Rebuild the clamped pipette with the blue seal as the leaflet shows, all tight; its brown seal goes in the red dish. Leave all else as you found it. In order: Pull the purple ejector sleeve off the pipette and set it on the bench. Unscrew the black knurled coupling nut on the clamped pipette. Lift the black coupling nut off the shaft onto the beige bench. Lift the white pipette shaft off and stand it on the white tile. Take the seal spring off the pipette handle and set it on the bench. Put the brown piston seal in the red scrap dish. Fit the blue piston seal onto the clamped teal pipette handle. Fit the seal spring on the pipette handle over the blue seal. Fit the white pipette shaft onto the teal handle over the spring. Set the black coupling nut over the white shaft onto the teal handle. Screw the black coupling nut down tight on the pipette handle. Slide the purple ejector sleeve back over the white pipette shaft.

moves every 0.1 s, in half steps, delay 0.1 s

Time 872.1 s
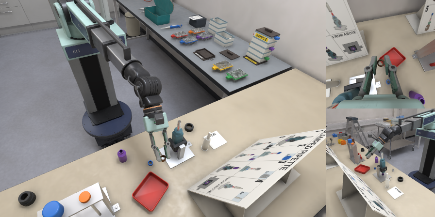C547 R502635321523565428405500470020e475594384

R460592426500510500500
R466588438500508500500
R480574461500506500500
R489556481
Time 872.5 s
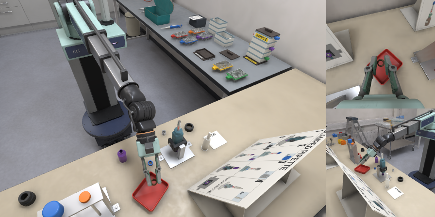C547 R496650308519565427403500476020e472607372

R498530494
hold
hold
hold
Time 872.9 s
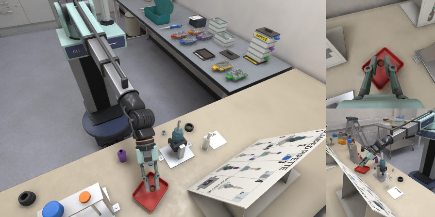C547 R495656307518565426403500477020e472614369

R500510500
R498520501
R500536500
R500542500
R500542500
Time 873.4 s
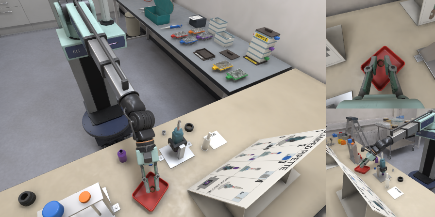C547 R495659307518565426403500477020e472616369

R498534501
R500520500
R500510500500500500516
hold
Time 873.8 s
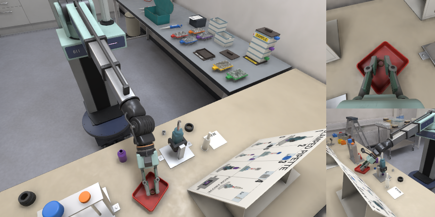C547 R495665307518565426403500477020e472622369

hold
hold
hold
hold
R499492508
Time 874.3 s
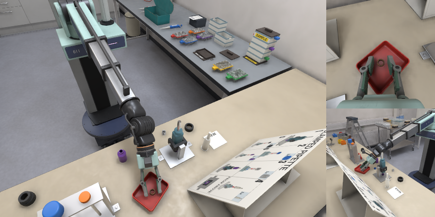C547 R495666307518565426403500477036e472622369

R495482521
R490466539
R486454556500500500508
R484456578500498500500
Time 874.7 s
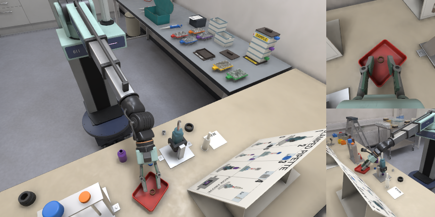C547 R494662311518565426403500477036e471620372

R485466596
R484484609500496500500
R486494615500494500500
R485500611500494500500
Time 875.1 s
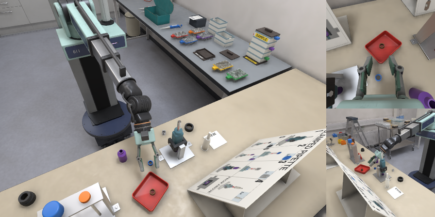C547 R491657328519565427403500475044e467614387

R487500602501494502500
R489500579
R494500553
R498500528502498499500
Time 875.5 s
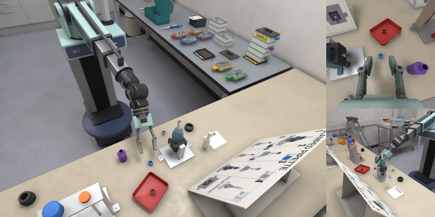C547 R489656344521565427404500472044e463613404

hold
hold
hold
hold
hold
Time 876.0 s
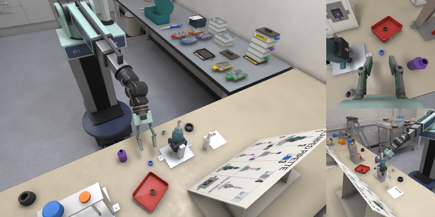C547 R489656347522566428404500471044e462613407

hold
R501508492
R503516480
R507528465
R509536457
R510538456
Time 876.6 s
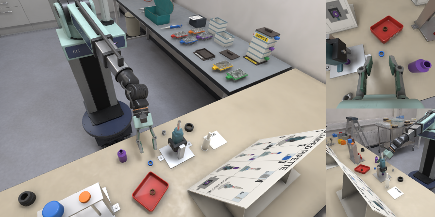C547 R489659344522566428404500471044e463615404

R510532461
R508526470
R505522477
R504514485
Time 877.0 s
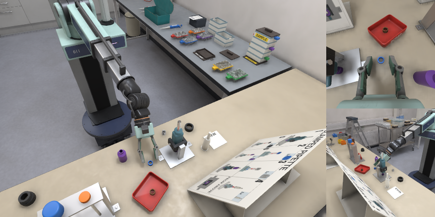C547 R491665337522566428404500471044e465620397

hold
hold
hold
R500500500500500500460
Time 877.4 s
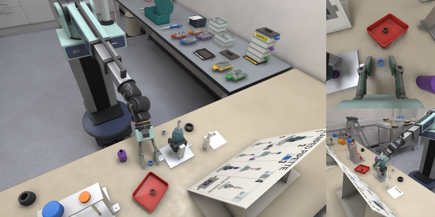C547 R492666335522566428404500471044e465622395

R500500500500500500460
R500500500500500500460
R500500500500500500470
hold
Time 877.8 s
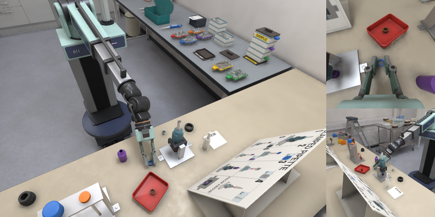C547 R492666335522566428404500471020e465622396

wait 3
R500488500
R501472502
R505446504
R513424508500498500500
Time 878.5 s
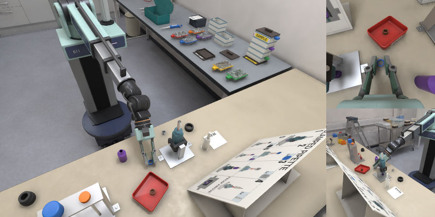C547 R492664335522566428404500471019e465620396

R524402513500496500500
R533390519500494500500
R541382523500492500500
R544380525500492500500
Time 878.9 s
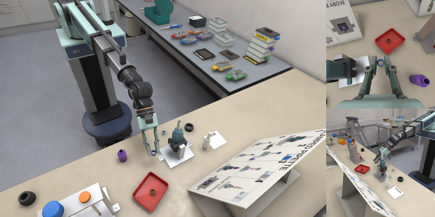C547 R496647337523566429405500469019e467607397

R544380525497492500500
R543380523497492500500
R542380524499492498500
R542384524500492500500
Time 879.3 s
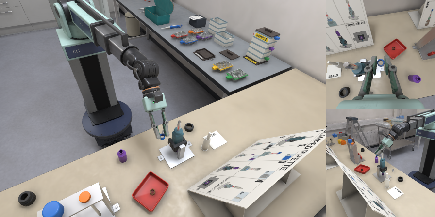C547 R503626342527566429406500465019e472590401

R548402527500492500500
R555428530500492500500
R555470530500492500500
R550506529
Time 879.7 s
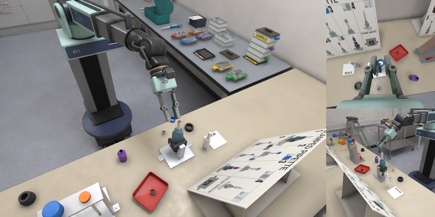C547 R512609347530566431408500460019e477574404

R533530519500496500500
R517536510
R505524504
hold
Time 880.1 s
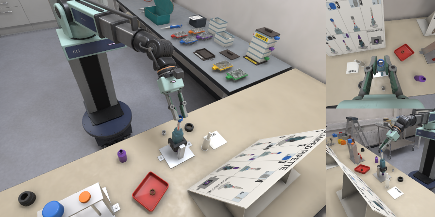C547 R517614350532566432409500458019e482577407

R500504500
hold
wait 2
R500504500
R500510500
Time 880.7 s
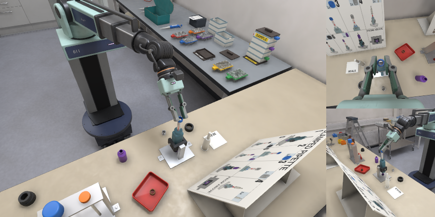C547 R518615350532566432409500458019e482578407

R500520500
R500530500
R500536500
R500540500
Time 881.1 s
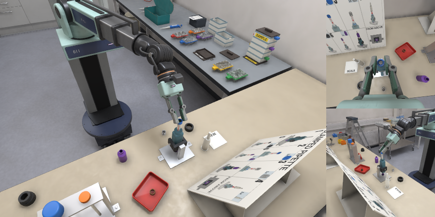C547 R518618350532566432409500458019e482580407

R498542501
R498540501
R500534500
R500530500
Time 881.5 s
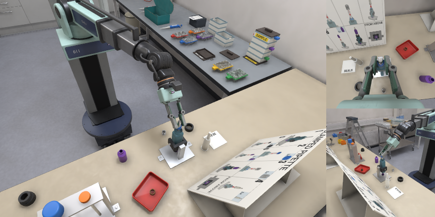C547 R517625350532566432409500458019e482586407

R500520500
R500508500500500500524
hold
hold
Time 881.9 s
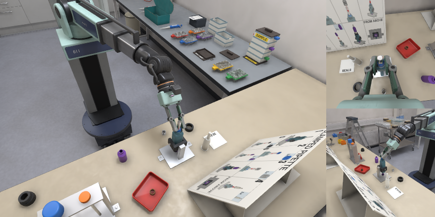C547 R517628350532566432409500458019e482590407

hold
hold
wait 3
R496492508
R489484520
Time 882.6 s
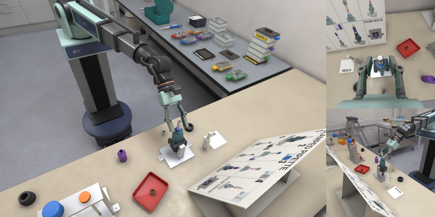C547 R517628350532566432409500458044e482590407

R478472542
R469468561500498500500
R461488574503498500500
R459518578
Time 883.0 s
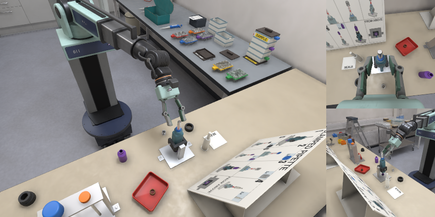C547 R514625356532566432409500458044e479586412

R462558571503498500500
R465586564501498502500
R467602560501498502500
R467606557501498502500
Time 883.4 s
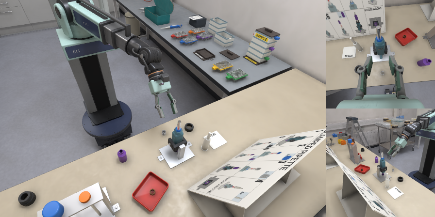C547 R508632368532567433410500457044e471592424

R469600556503498500500
R472592551503498500500
R479572539
R485550528
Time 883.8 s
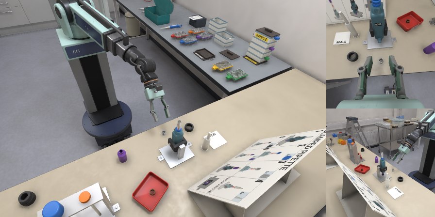C547 R502649378533567434410500456044e466606432

R492526516
R497510507501500502500
hold
hold
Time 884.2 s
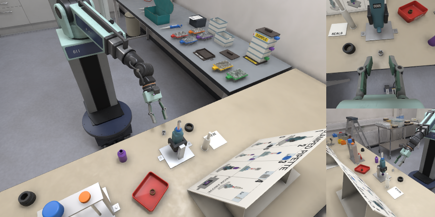C547 R500656382533568434410500456044e464611435

hold
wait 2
R503508493
R507516483
R514530471
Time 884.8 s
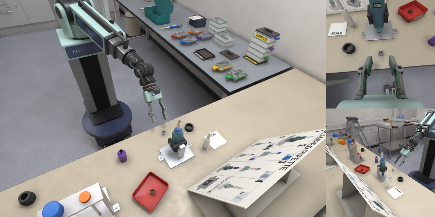C547 R501656382532568434410500456044e464611435

R519538465
R519540465
R517534468
R513526474
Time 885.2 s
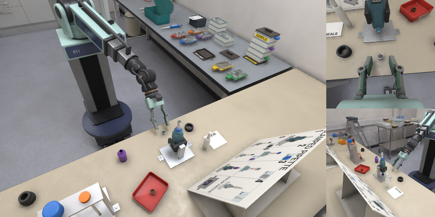C547 R503662376532568434410500456044e467616430

R511522480
R508514487
hold
R500502497
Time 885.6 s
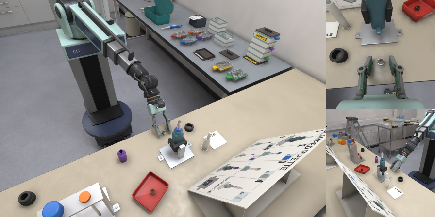C547 R505666372532568434410500456044e470619426

hold
hold
R500500500500500500460
R500500500500500500460
R500500500500500500460
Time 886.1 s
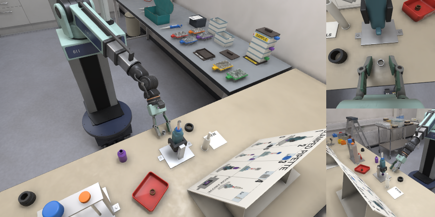C547 R505666372532568434410500456042e470620426

R500500500500500500476
hold
hold
R500484500
R500466500
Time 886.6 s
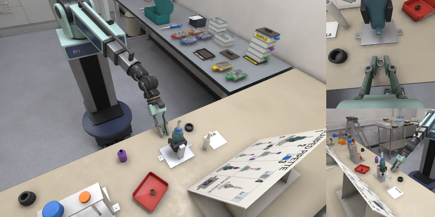C547 R505666372532568434410500456018e470620426

R501438494
R504416488
R508394477
R510380469
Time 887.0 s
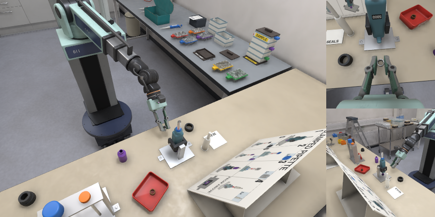C547 R506655371532568434410500456018e470612425

R511370463500502500500
R512368462
R517370458
R523376452499502498500
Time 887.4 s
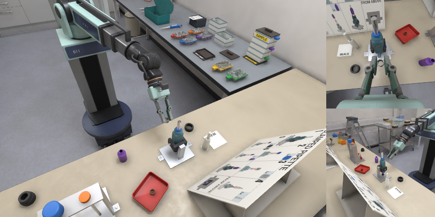C547 R508633365532569435410500456018e472594420

R535386441
R543402436497502500500
R543436440
R537470452
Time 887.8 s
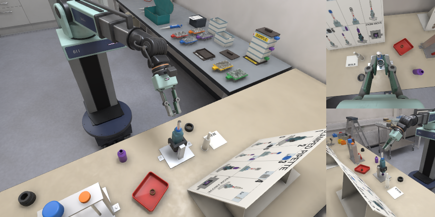C547 R514614355531568434410500457018e477577411

R524502468500502500500
R513520484
R504522495
hold
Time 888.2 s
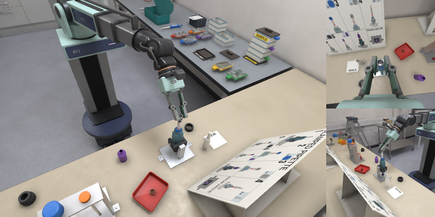C547 R518614349531568434409500458018e483575405

hold
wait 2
R501504502
R501510502
R501524502
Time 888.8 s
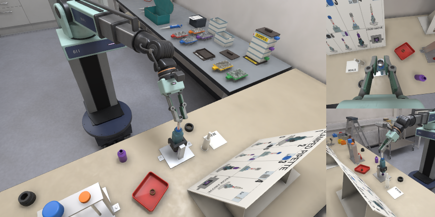C547 R518615349531568434409500458018e483577405

R500534500
R500542500
R500542500
R500538500
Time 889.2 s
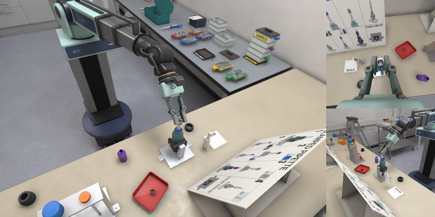C547 R518620349531568433409500458018e483581405

R500534500
R500520500
R500510500500500500526
hold
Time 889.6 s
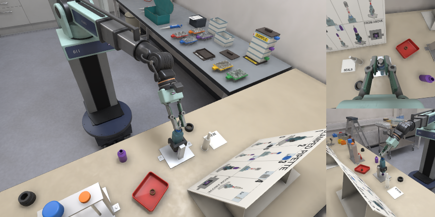C547 R518626349531568433409500458018e483586405

hold
hold
hold
hold
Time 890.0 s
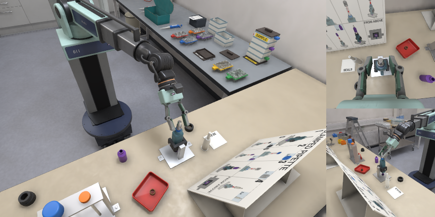C547 R518626349531568433409500458044e483586405

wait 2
R496492508
R493482517
R487468534
R487460548
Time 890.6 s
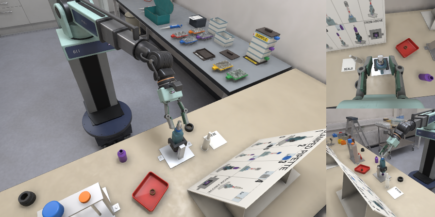C547 R517624351531568434409500458044e482585406

R502468555499498498500
R523490557499496498508
R554522552496494498500
R574548546496494498500
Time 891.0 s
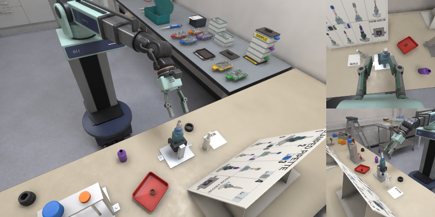C547 R518620361532568434410500457045e481581414

R581570536496492498500
R579582522496492498500
R570594509496490498500
R563600499496490498500
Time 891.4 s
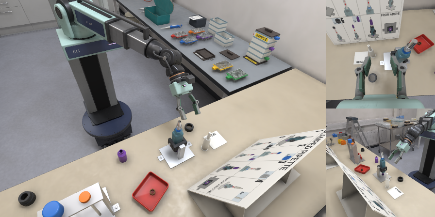C547 R532632366536565433412500453052e491591420

R555600491496490498500
R545592488496492498500
R535570490498494497500
R523548494499496498500
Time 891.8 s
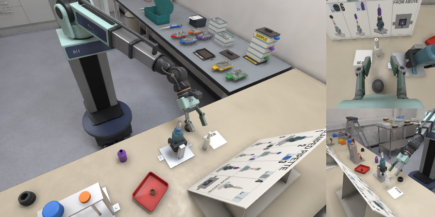C547 R541649365540563433414500448052e498607418

R510524498
R504510499500498500500
hold
hold
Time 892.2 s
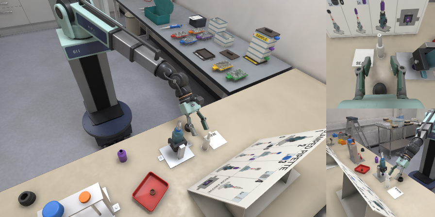C547 R543653364541562434415500447052e501612417

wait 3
R508508490
R514518478
R525534463
R530544452
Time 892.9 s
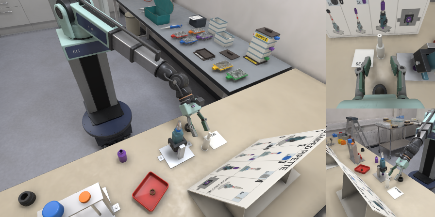C547 R544654363542562434415500447052e501613415

R530546452
R524540458
R520530469
R515522477
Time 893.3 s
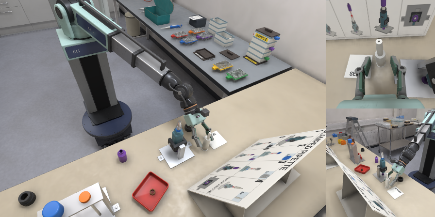C547 R549662355541563434415500447052e507620408

R510514486
hold
R502502499
hold
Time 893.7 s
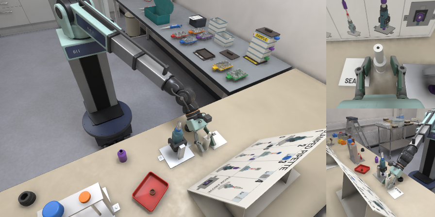C547 R551665352541563434415500447052e509623405

hold
R500500500
R500500500500500500460
R500500500500500500460
R500500500500500500460
R500500500500500500460
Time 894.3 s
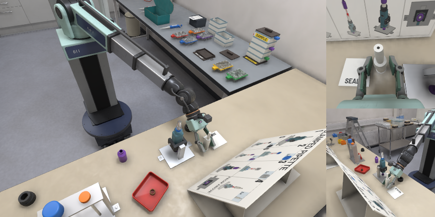C547 R551665352541562434415500447034e509623405

R500500500500500500475
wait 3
R500488500
R498472501
R493448500
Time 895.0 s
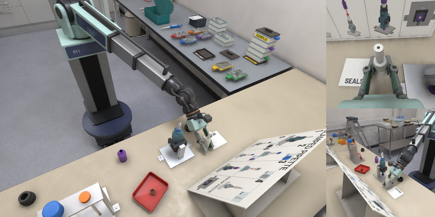C547 R551664352542562434415500447025e509623405

R486428498500502500500
R472408495500504500500
R461394493500506500500
R451386493500506500500
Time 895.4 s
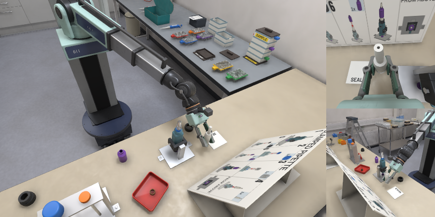C547 R549653351541563434415500448025e507613405

R448384492500506500500
R448386492500506500500
R448386492500506500500
R448386492498506501500
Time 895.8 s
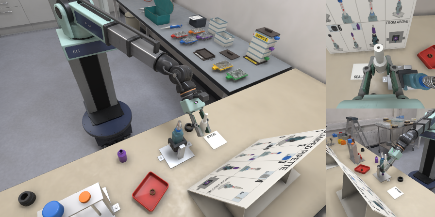C547 R541633350539563432413500451025e500595405

R447388491498506501500
R444398490499508498500
R440416491499508498500
R434450490499508498500
